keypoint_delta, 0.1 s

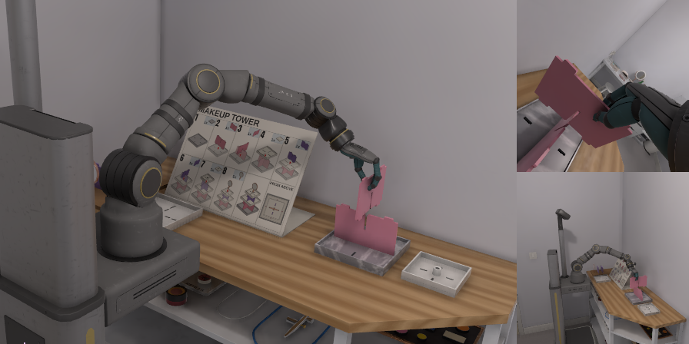R 307 542 1379, 18 98 -6, 86 -19 -47, 0, tips 13 36 104, 18 46 105, 4 46 105. Base. Camera 736, 2 36 93, 100 -6 0

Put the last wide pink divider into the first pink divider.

R499503500498501505505499500t507545460i497465473m501481488 B500500500
